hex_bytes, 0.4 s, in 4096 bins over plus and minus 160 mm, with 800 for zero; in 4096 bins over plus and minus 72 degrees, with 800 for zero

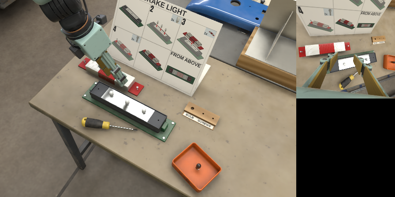R -97 759 603, 34 94 5, 67 -20 -72, 70. Camera 890, 2 83 55, 100 -3 0

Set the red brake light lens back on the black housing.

8AD5C180A7247F0B509A0
